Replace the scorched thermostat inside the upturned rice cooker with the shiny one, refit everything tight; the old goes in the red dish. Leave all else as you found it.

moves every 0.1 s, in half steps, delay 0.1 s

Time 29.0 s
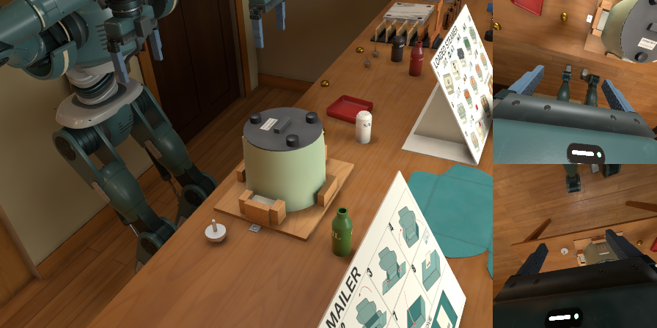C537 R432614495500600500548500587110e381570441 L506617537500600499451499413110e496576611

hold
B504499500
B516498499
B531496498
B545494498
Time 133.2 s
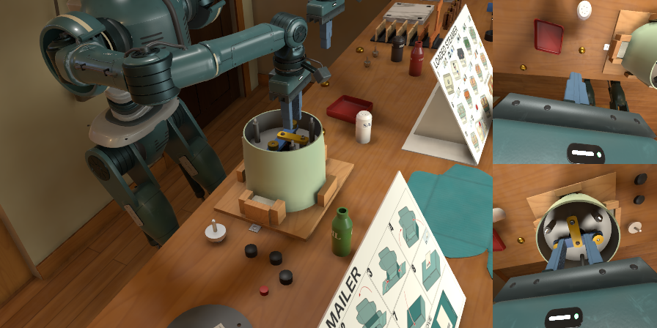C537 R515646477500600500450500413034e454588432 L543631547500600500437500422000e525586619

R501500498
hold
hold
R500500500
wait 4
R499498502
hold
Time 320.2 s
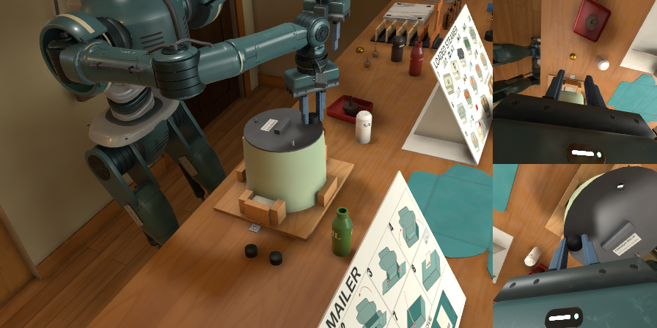C537 R527649484500600500401500488026e464592443 L543631546500600500586500449038e525582619

R500500500500622500500
R500500500500614500500
R500500500500574500500
hold
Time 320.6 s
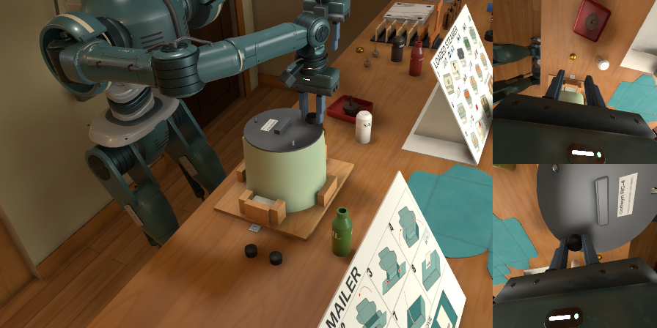C537 R527650484500600500419500558026e464591443 L543631546500600500586500449038e525582619

hold
R500500500500500500500
R500500500500500500512
R500500500500496500500
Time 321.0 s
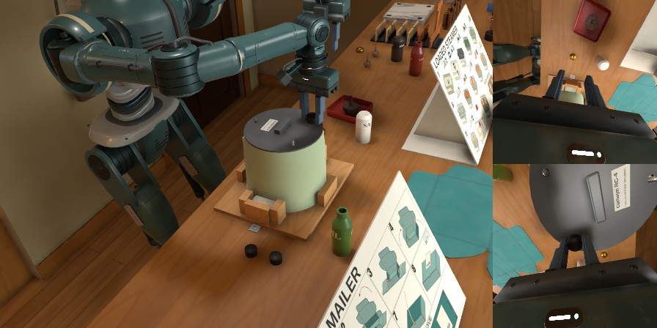C537 R527650484500600500420500560031e464591443 L543631546500600500586500449038e525582619

R500500500500486500500
R500500500500446500500
R500500500500404500500
R500500500500382500500
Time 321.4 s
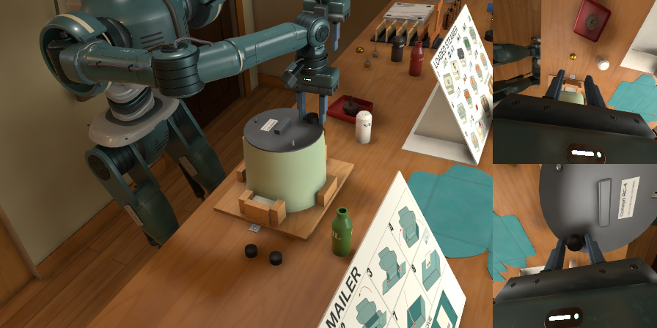C537 R527649484500600500404500527038e464592443 L543631546500600500586500449038e525582619

R500500500500376500500
R500500500501376498500
R500500500501378498500
R500500500501376498500
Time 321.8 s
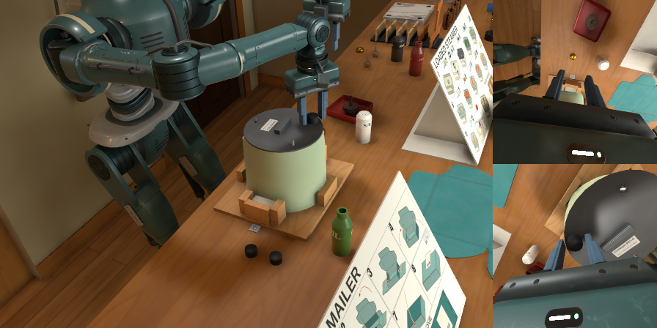C537 R527649484500600500419500441038e464593443 L543631546500600500586500449038e525582619

R500500500500378500500
R500500500498378499500
R500500500498378499500
R500500500500378500500
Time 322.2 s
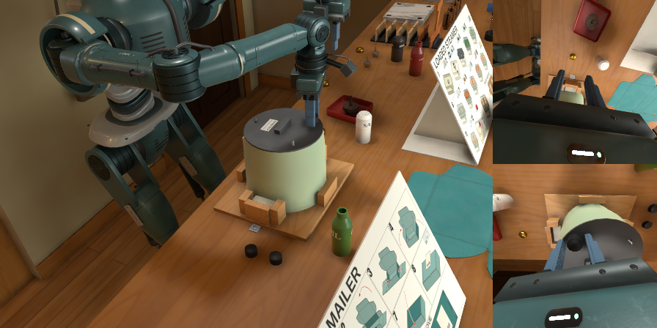C537 R527649484500600500495500400038e464594443 L543631546500600500586500449038e525582619

R500500500500378500500
R500500500501376498500
R500500500501378498500
R500500500500378500500
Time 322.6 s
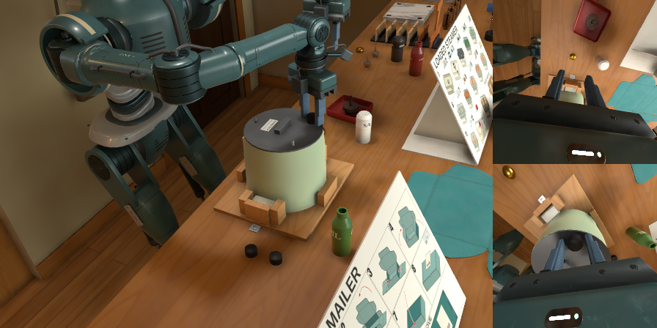C537 R527649484500600500574500433038e464595443 L543631546500600500586500449038e525582619

R500500500500376500500
R500500500500378500500
R500500500500378500500
R500500500500376500500
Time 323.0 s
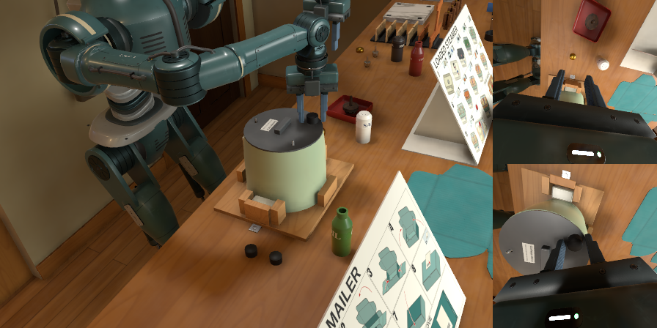C537 R527649484500600500599500516038e464595443 L543631546500600500586500449038e525582619

R500500500501378498500
R500500500501378498500
R500500500500386500500
R500500500500426500500
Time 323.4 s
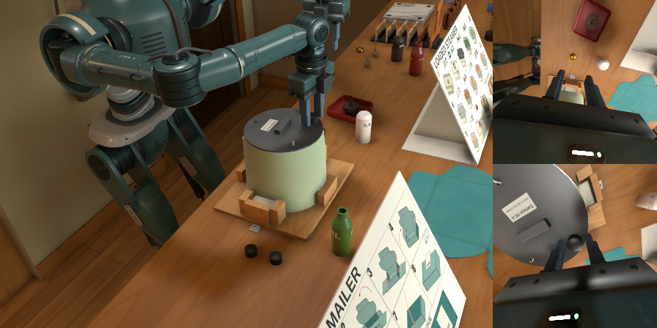C537 R527649484500600500552500586038e464596443 L543631546500600500586500449038e525582619

R500500500500472500500
hold
hold
R500500500500504500462
R500500500500514500500
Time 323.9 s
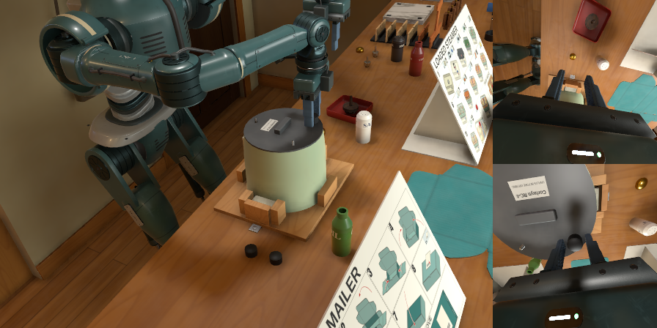C537 R527649484500600500541500591038e464596443 L543631546500600500586500449038e525582619

R500500500500552500500
R500500500500594500500
R500500500499614502500
R500500500499616502500
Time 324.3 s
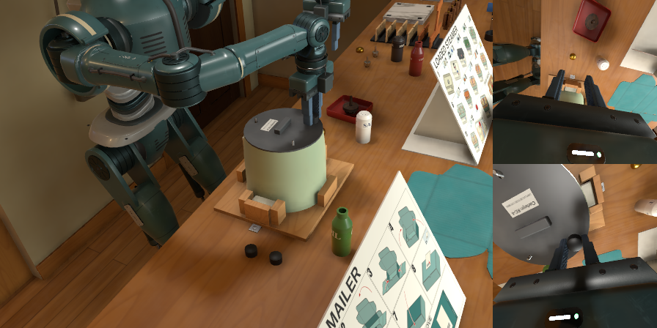C537 R527649484500600500577500563027e464596443 L543631546500600500586500449038e525582619

R500500500499618502500
R500500500500618500500
R500500500499616502500
R500500500499618502500
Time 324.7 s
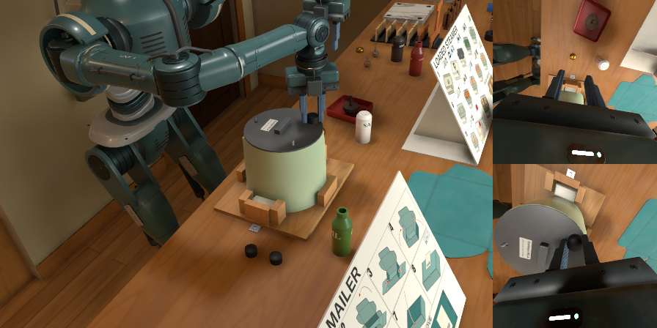C537 R527649484500600500599500484026e464595443 L543631546500600500586500449038e525582619

R500500500500616500500
R500500500500618500500e498488499
R500500500502618501500
R500500500502618501500
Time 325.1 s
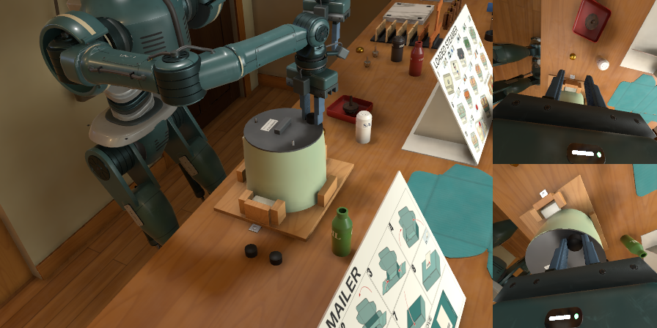C537 R527650484500600500553499415026e464594443 L543631546500600500586500449038e525582619

R500500500502616501500
R500500500502612501500
R500500500502588501500
R500500500502564501500
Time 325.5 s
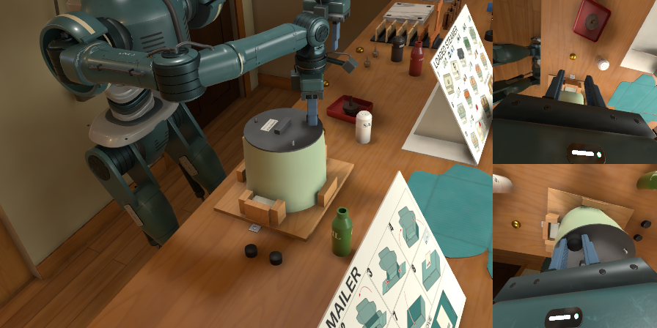C537 R527650484500600499475499403026e464593443 L543631546500600500586500449038e525582619

R500500500502552501500
R500500500502548501500
R500500500502546501500
R500500500500548500500
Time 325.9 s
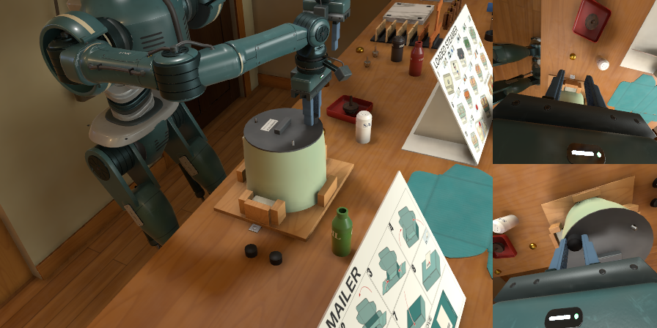C537 R527650484500600500440500420026e464593443 L543631546500600500586500449038e525582619

R500500500500548500500
R500500500500548500500
R500500500500548500500
R500500500500548500500
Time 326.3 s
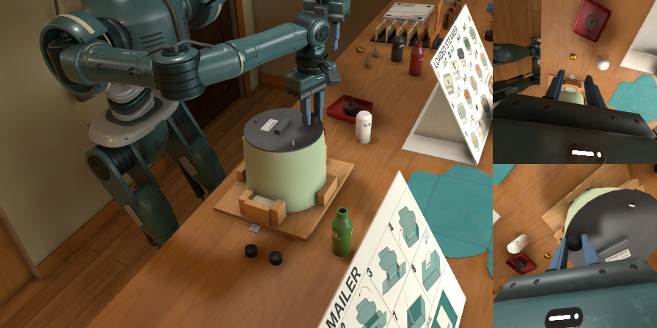C537 R527650484500600500416500445026e464593443 L543631546500600500586500449038e525582619

R500500500500548500500
R500500500500548500500
R500500500500548500500
R500500500500548500500
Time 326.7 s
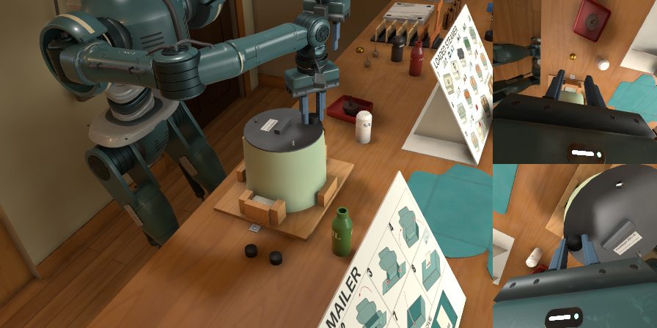C537 R527650484500600500404500472026e464592443 L543631546500600500586500449038e525582619

R500500500500496500500
hold
hold
hold
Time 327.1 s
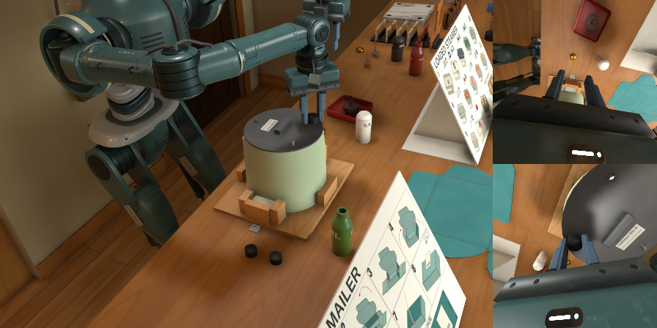C537 R527650484500600500402500480026e464592443 L543631546500600500586500449038e525582619

hold
R500500500500498500512
hold
hold
hold
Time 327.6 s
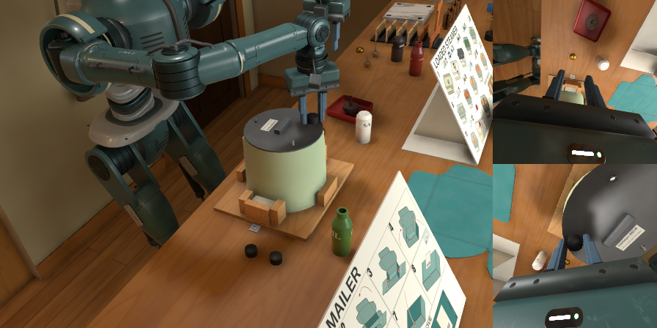C537 R527650484500600500402500479038e464592443 L543631546500600500586500449038e525582619

R500498500
R499482497500498500500
R496460492500494500500
R484454465500476500500
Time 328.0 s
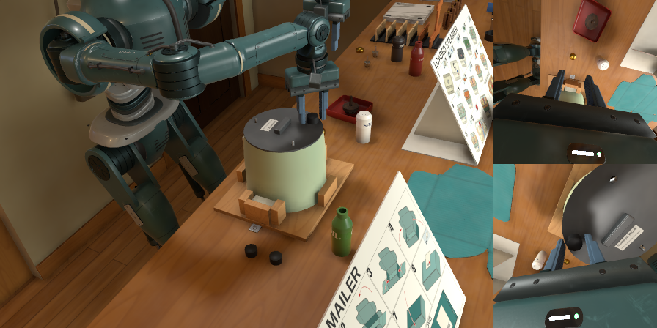C537 R527647484500600500403500478038e464591443 L543631546500600500586500449038e525582619

R471462429500456500500
R459476396500438500500
R451486376500428500500
R447502373500424500500
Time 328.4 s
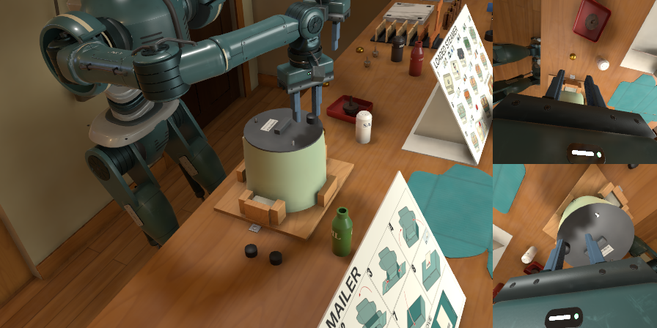C537 R520640468500600500416500445038e452589429 L543631546500600500586500449038e525582619

R446518372500422500500
R449540375500420500500
R451560380500420500500
R458582398497422501500
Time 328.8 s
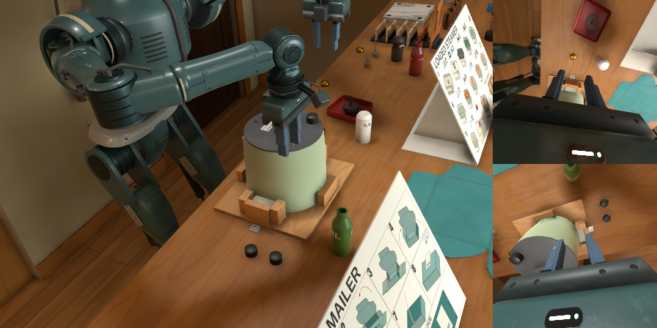C537 R509645441500600500458501409038e435594417 L543631546500600500586500449038e525582619

R465602410497422501500
R474618432500422500500
R480628451500422500500
R489622469498428499500e493546502
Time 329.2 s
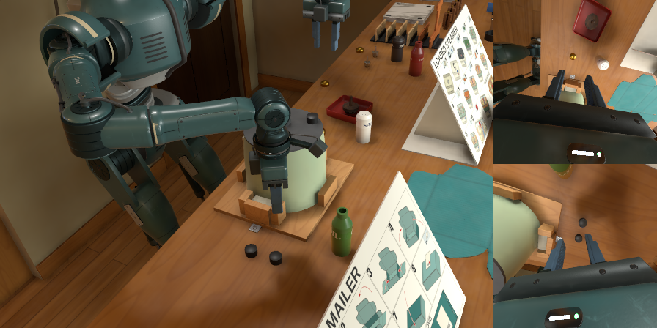C537 R503664425500600500507500400038e429602414 L543631546500600500586500449038e525582619

R493608483499438497500e503538505
R498580493501454498500
R499550497500472500500
R502522501500486500500
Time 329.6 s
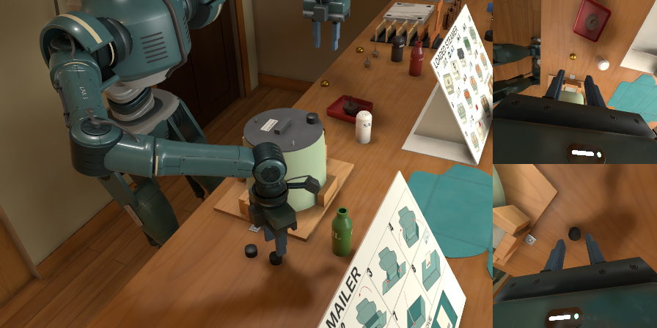C537 R501688420500600500551500414038e429611415 L543631546500600500586500449038e525582619

R500506500
hold
hold
hold
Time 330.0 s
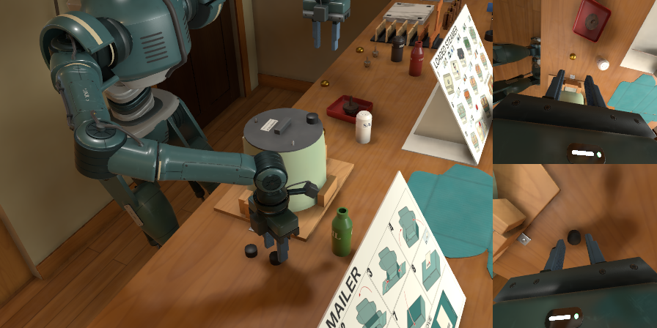C537 R501690420500600500555500416038e429612415 L543631546500600500586500449038e525582619

R498516499
R497530501
R497532501
R499522502
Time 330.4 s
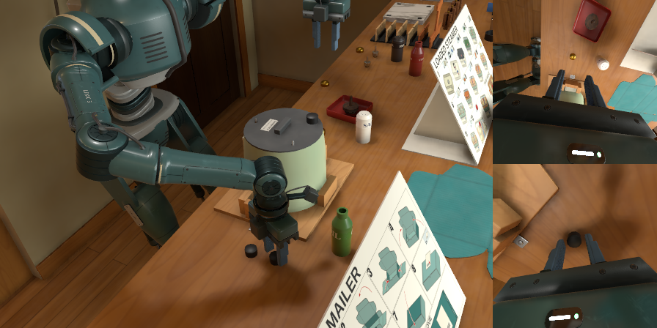C537 R500695421500600500555500416038e429614416 L543631546500600500586500449038e525582619

R500510500
hold
R500500500
hold
R500500500498500499462
hold
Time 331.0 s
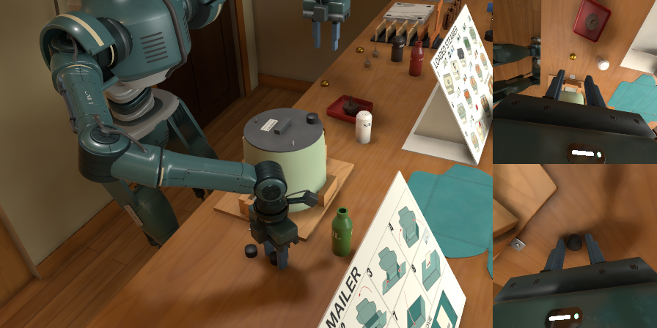C537 R500696421500600500555500416038e430615416 L543631546500600500586500449038e525582619

R500500500500500500500
hold
R500494500500496500500
R499466502500478500500
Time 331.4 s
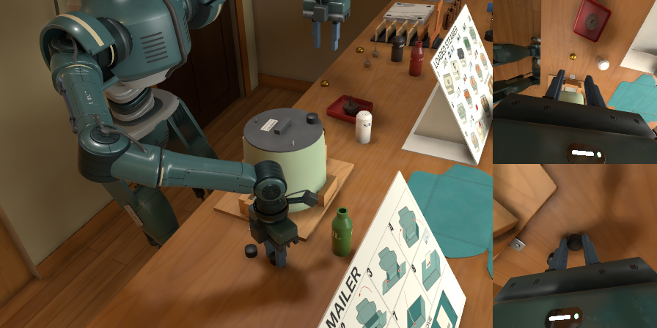C537 R500696421500600500555500416027e430614416 L543631546500600500586500449038e525582619

R501432503500454500500
R503404509500422500500
R504390518500396500500
R509386528500382500500
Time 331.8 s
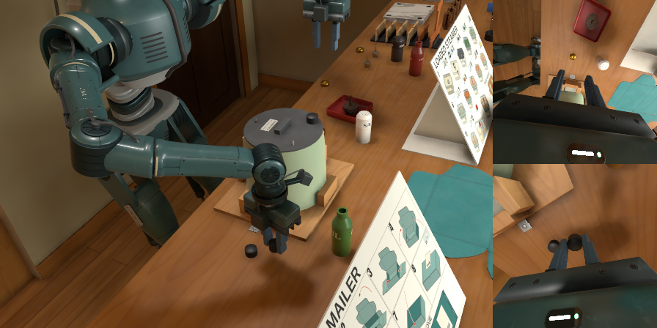C537 R501680422500600500585500447027e427606414 L543631546500600500586500449038e525582619

R512388540500380500500
R516394552499380502500e521450507 Le500500500
R520402561499380502500e532454513
R524410573500380500500e538458519 Le500500500
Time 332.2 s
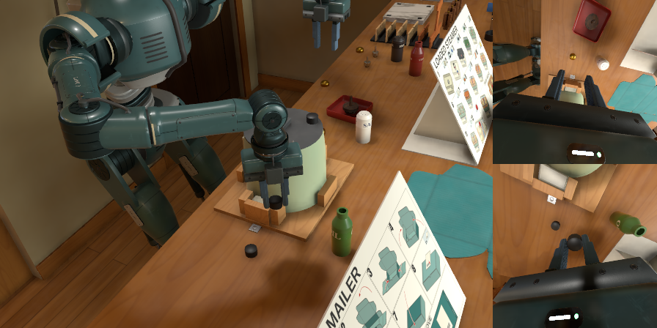C537 R504657431500600500595500530027e431596415 L543631546500600500586500449038e525581619

R526418580500380500500
R528430587500380500500
R530436592500384500500
R527456585500400500500
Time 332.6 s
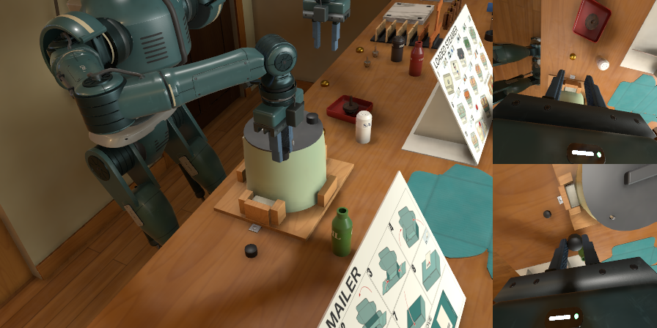C537 R510640448500600500538500593027e441590421 L543631546500600500586500449038e525582619

R523472569500420500500
R516486546500446500500
R509496528500466500500
R504500514501484498500
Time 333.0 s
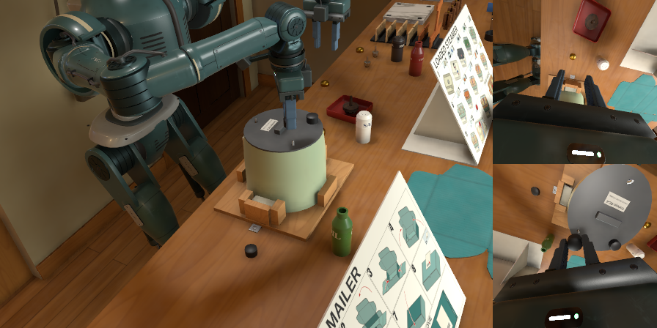C537 R514635461500600500487500599027e448588426 L543631546500600500586500449038e525582619

hold
hold
hold
hold
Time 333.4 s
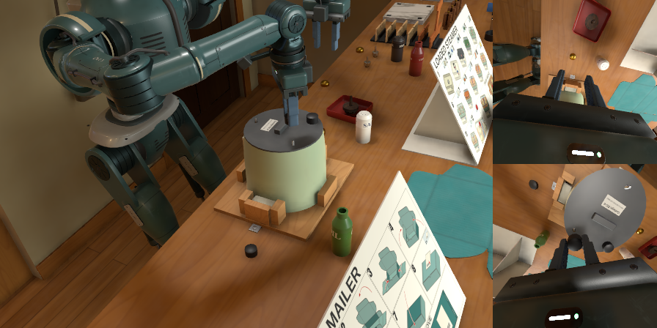C537 R514635463500600500482500598027e448588426 L543631546500600500586500449038e525582619

R503530499500490500500
R503558497499480502500
R503562497499482502500
R503546499500490500500
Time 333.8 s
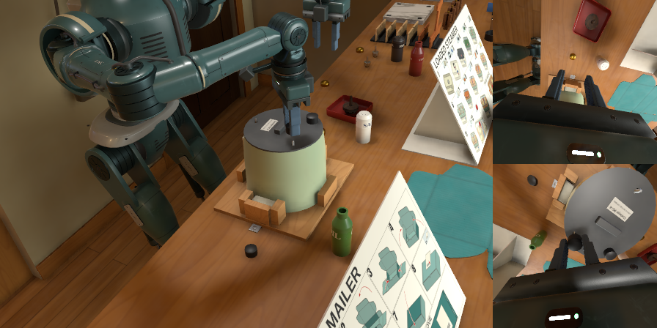C537 R515644462499600500473500596027e449593426 L543631546500600500586500449038e525582619

R500530500
R500522500
R500514500
hold
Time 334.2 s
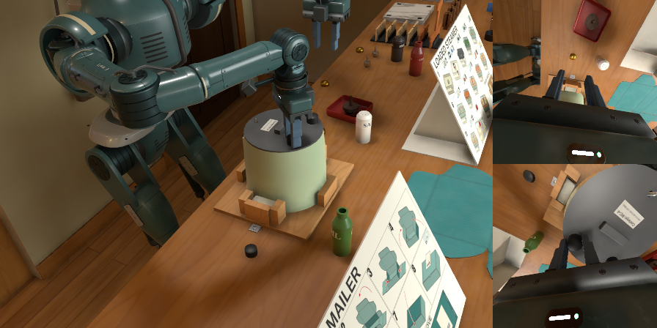C537 R514649462500600500471500596027e449595426 L543631546500600500586500449038e525582619

hold
R500504500500550500500e498490499
R500504500500598500500
R500504500500618500500
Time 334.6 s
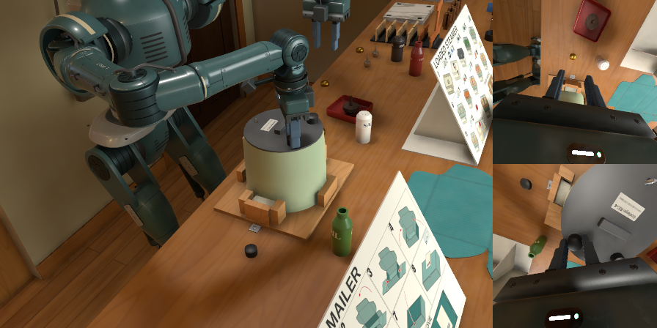C537 R514649462500600500504500600027e448594426 L543631546500600500586500449038e525582619

R500504500500622500500
R500504500500624500500
R500504500499624502500
R500504500499622502500
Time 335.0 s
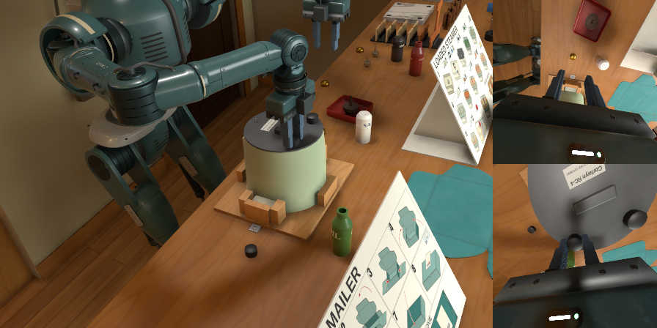C537 R514649462500600500580500561027e448594426 L543631546500600500586500449038e525582619

R500504500500622500500
R500504500500622500500
R500504500501624503500
R500504500502624501500
